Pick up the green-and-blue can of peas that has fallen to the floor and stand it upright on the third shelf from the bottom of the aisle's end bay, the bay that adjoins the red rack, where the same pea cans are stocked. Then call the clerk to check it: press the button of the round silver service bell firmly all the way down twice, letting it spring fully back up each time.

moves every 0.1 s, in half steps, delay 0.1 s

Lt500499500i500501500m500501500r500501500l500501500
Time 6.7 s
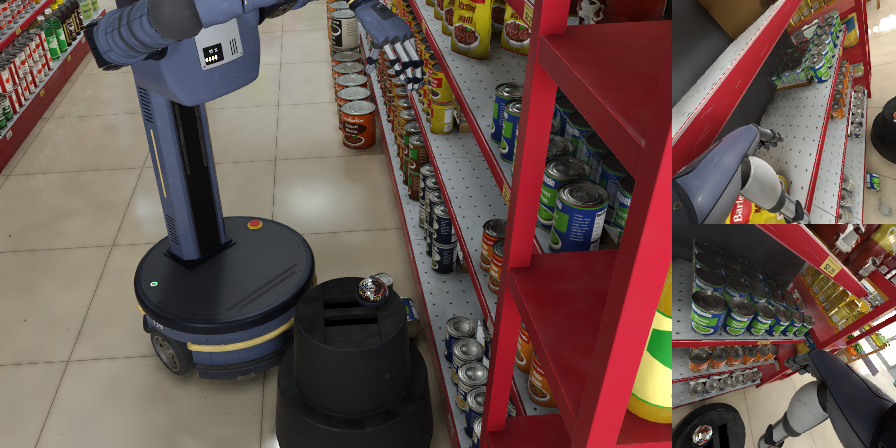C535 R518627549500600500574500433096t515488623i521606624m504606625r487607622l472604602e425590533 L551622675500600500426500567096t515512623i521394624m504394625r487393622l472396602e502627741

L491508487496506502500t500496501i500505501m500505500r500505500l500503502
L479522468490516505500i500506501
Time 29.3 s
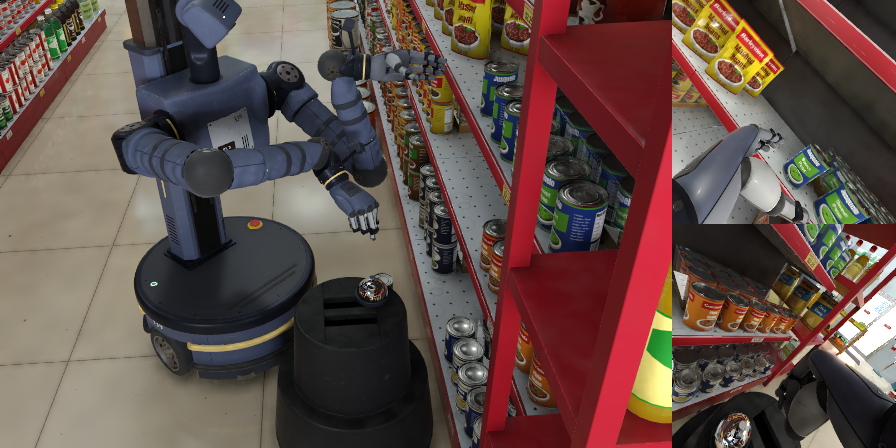C535 R507729561522596483560473425000t521544581i517548625m506544575r490540567l478539560e429667530 L543652616576509436436501423096t515509624i521398625m504397626r488396621l472398604e509726634

R490574519495506492500
R493548513497504494500
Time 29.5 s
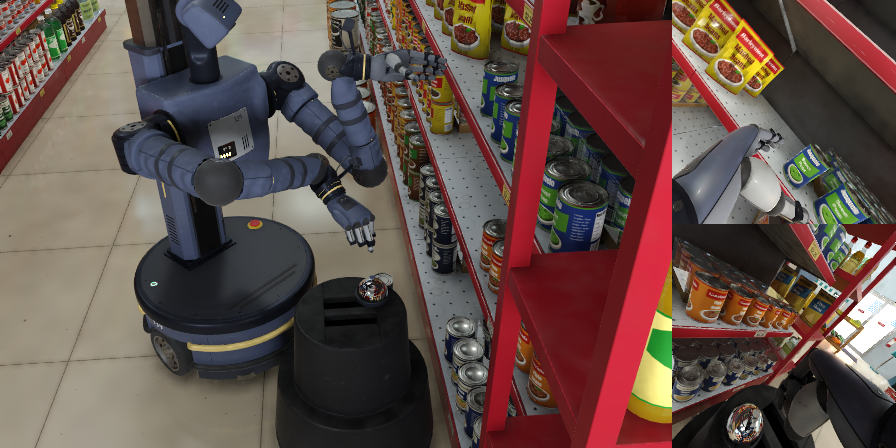C535 R506737563524595481558470424000t521544581i517548625m506544575r490540567l478539560e433673532 L542652616576509436436501423096t515509624i521398625m504397626r488396621l472398604e509726634

hold
R498502500
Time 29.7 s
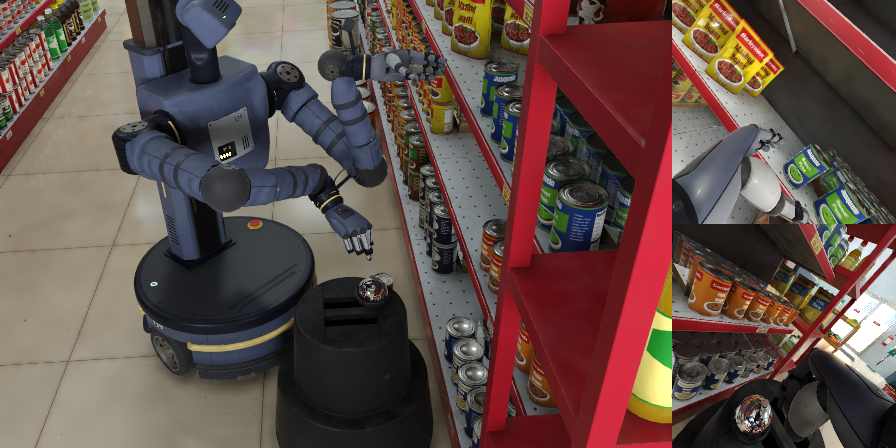C535 R505745565527594479555467423000t521544581i517548625m506544575r490540567l478539560e435677534 L543652616576509436436501423096t515509624i521398625m504397626r488396621l472398604e509726634

hold
hold
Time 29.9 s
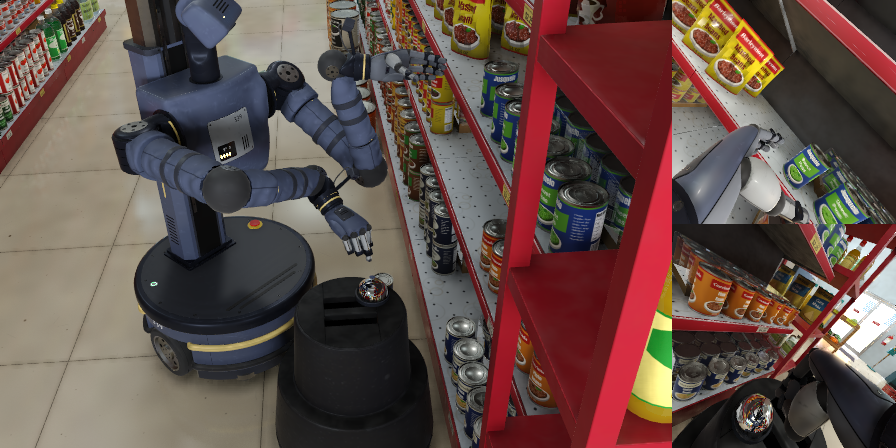C535 R504746565527594479555467423000t521544581i517548625m506544575r490540567l478539560e435678534 L542652616576509436436501423096t515509624i521398625m504397626r488396621l472398604e509726634

R505506490
R512516479
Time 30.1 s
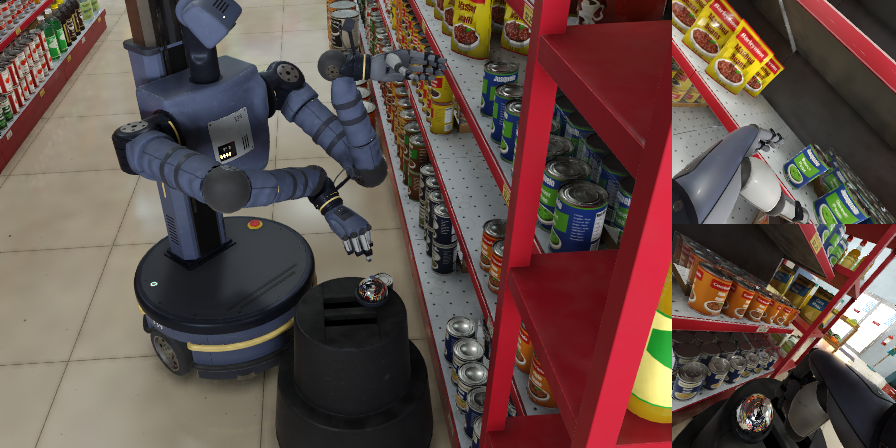C535 R505746565527594479555467423000t521544581i517548625m506544575r490540567l478539560e435677534 L542652616576509436436501423096t515509624i521398625m504397626r488396621l472398604e509726634

R510530481
R505538492
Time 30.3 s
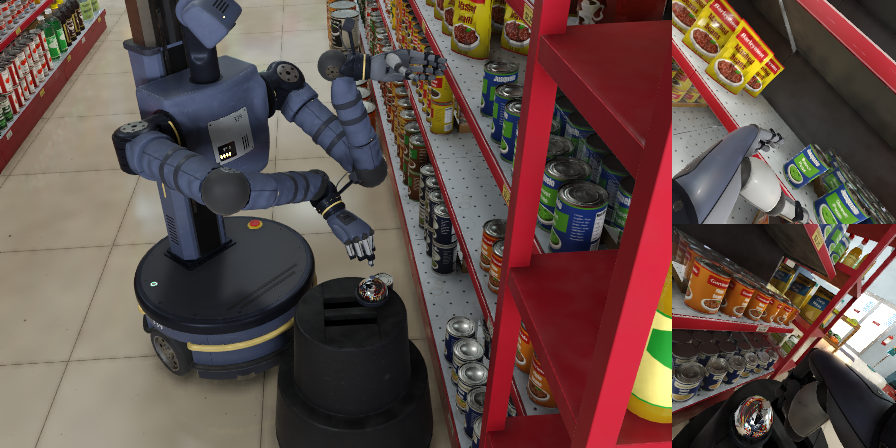C535 R506748562527594479555467423000t521544581i517548625m506544575r490540567l478539560e434678533 L542652616576509436436501423096t515509624i521398625m504397626r488396621l472398604e509726634

R502536498
R500530500
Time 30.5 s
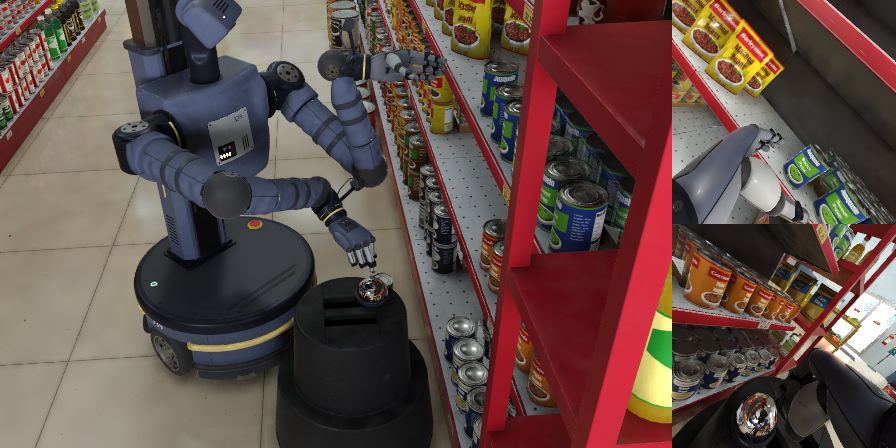C535 R506753562527594479555467423000t521544581i517548625m506544575r490540567l478539560e434681533 L543652616576509436436501423096t515509624i521398625m504397626r488396621l472398604e509726634

R500526502
R498524502
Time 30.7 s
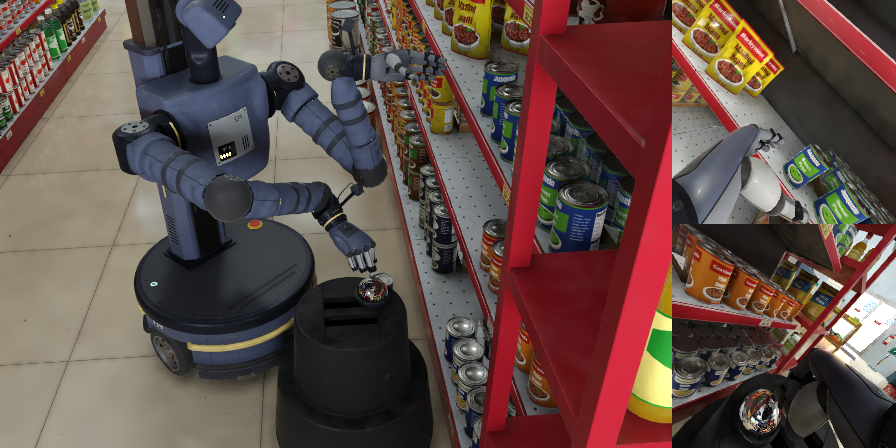C535 R506756562527594479555467423000t521544581i517548625m506544575r490540567l478539560e435683534 L542652616576509436436501423096t515509624i521398625m504397626r488396621l472398604e509726634

R498514500i500499500
R498512500
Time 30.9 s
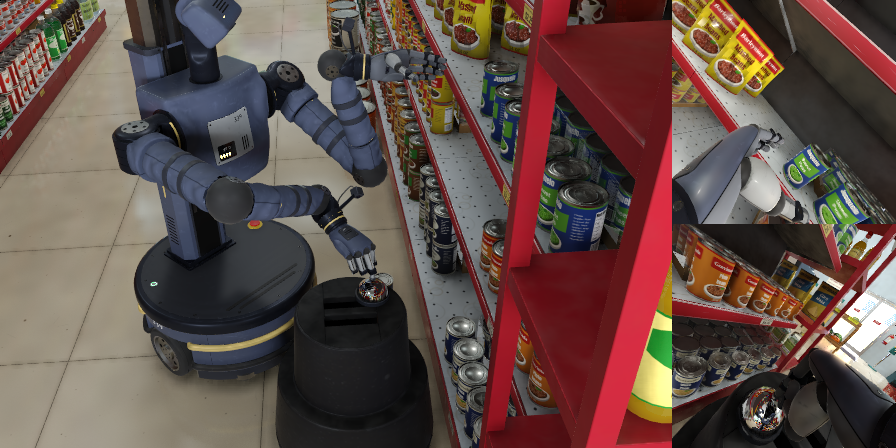C535 R507757562528594479555466423000t521544581i517548625m506544575r490540567l478539560e435684534 L542652616576509436436501423096t515509624i521398625m504397626r488396621l472398604e509726634

hold
hold
R498486500
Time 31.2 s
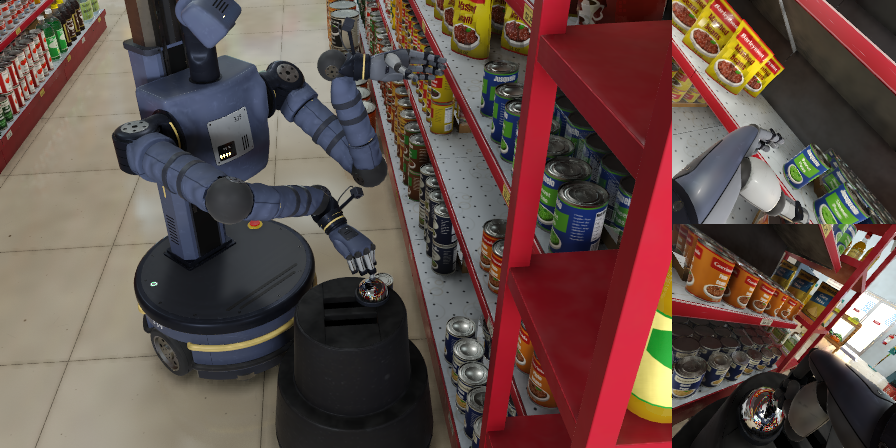C535 R507757562528594479555466423000t521544581i517548624m506544575r490540567l478539560e435684534 L542652616576509436436501423096t515509624i521398625m504397626r488396621l472398604e509726634

R498466500
R500470500
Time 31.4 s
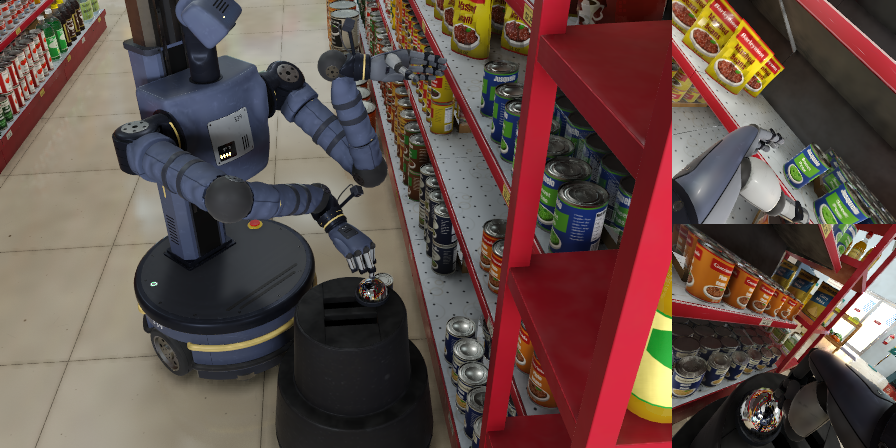C535 R506755562527594479555467423000t521544581i517547624m506544575r490540567l478539560e435683534 L543652616576509436436501423096t515509624i521398625m504397626r488396621l472398604e509726634

R500490500i500501500
R500510500
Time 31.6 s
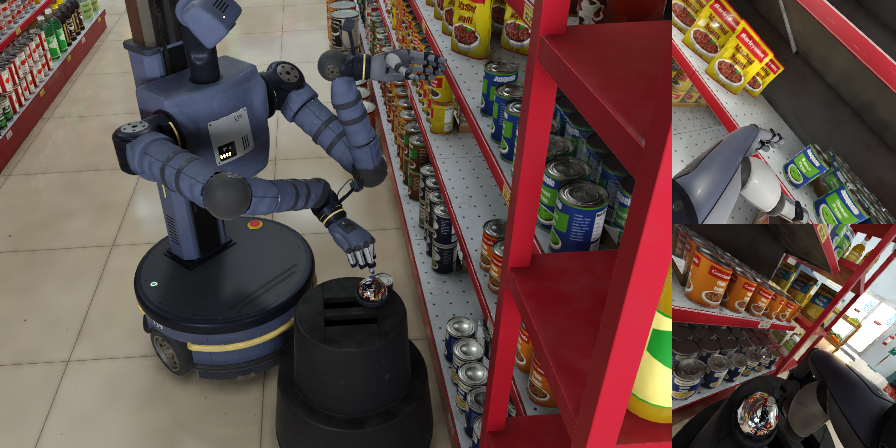C535 R506752562527594479555467423000t521544581i517547624m506544575r490540567l478539560e435681534 L542652616576509436436501423096t515509624i521398625m504397626r488396621l472398604e509726634

R500524500
R500528500
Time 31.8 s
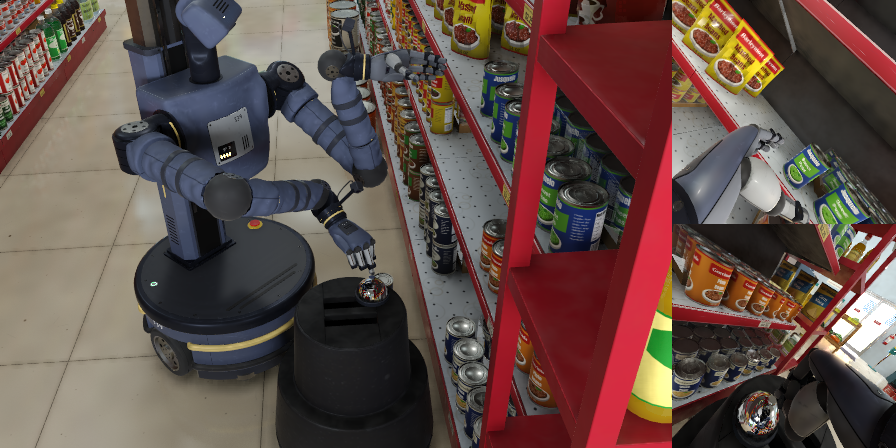C535 R506754562527594479555467423000t521544581i518546624m506544575r490540567l478539560e435682534 L543652616576509436436501423096t515509624i521398625m504397626r488396621l472398604e509726634

R500526500i500502501
R500514502
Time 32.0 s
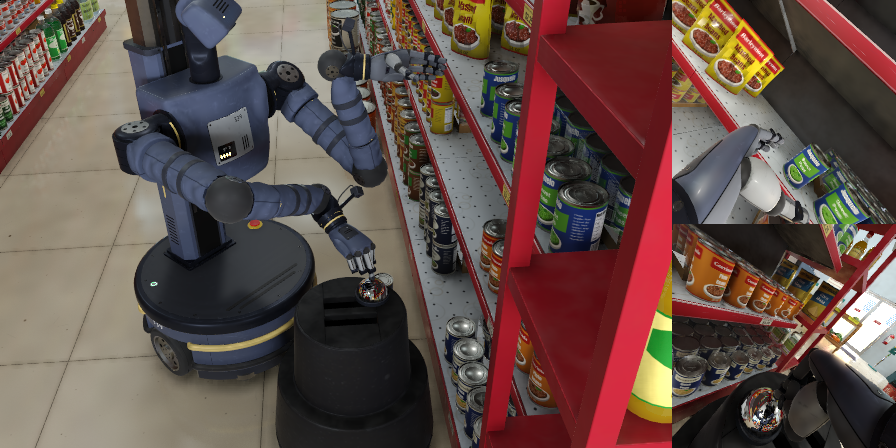C535 R506757562527594479555467423000t521544581i518545624m506544575r490540567l478539560e435684534 L542652616576509436436501423096t515509624i521398625m504397626r488396621l472398604e509726634

hold
R500514500i499503501
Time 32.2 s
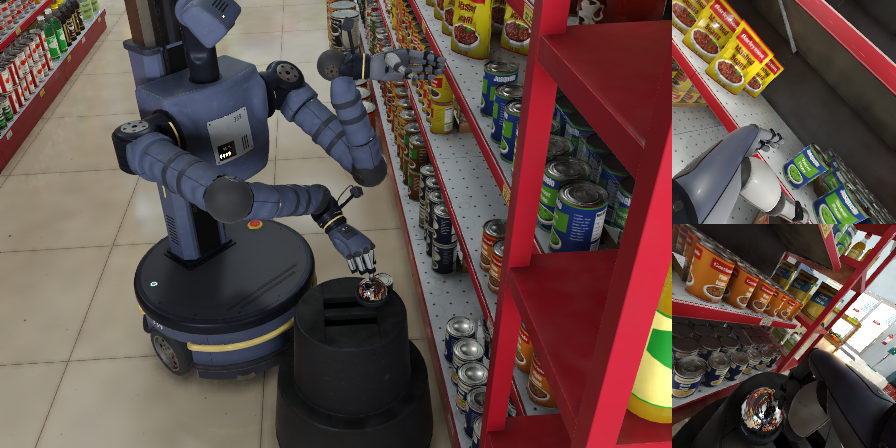C535 R506756562528594478555466423000t521544581i518546624m506544575r490540567l478539560e435684534 L542652616576509436436501423096t515509624i521398625m504397626r488396621l472398604e509726634

hold
R500510500
R500490500
R500466498i499503501
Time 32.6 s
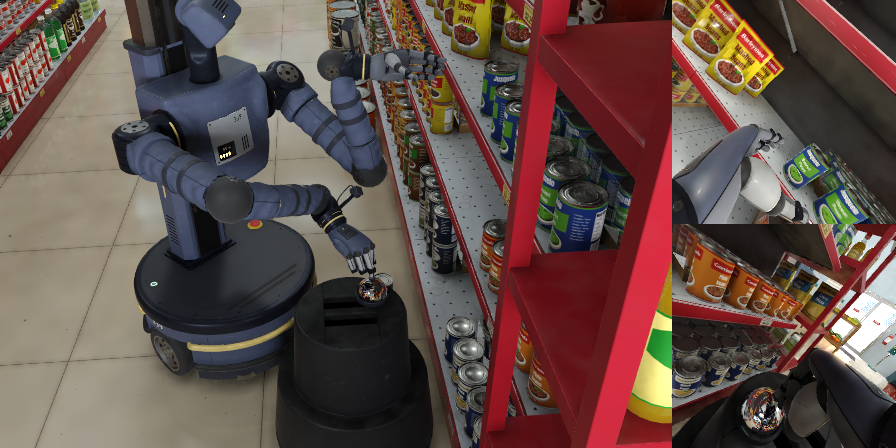C535 R506756562528594479555466423000t521544581i517547624m506544575r490540567l478539560e435684534 L542652616576509436436501423096t515509624i521398625m504397626r488396621l472398604e509726634

R492444499e485470485
R484436499i500499500
